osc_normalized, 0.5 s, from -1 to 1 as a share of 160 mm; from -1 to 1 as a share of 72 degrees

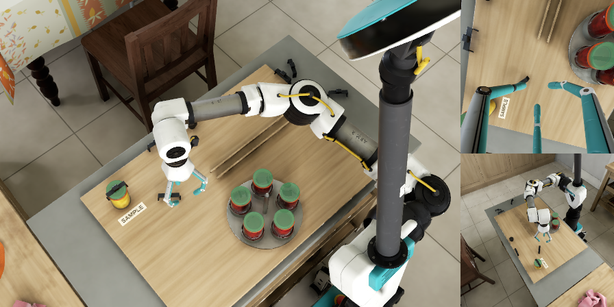R 584 208 114, -1 0 -100, -98 22 1, 55, tips 0 -34 200, 29 17 200, -30 17 199. Base. Camera 33 515 1461, 36 -32 -88, -67 -75 0

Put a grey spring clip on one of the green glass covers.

[0.252, 0.115, -0.154, 0.003, -0.001, -0.271, 0.36, 0.000, 0.000, 0.000, 0.000, 0.000, 0.000, 0.000, 0.000, 0.000, 0.000, 0.000, 0.000]
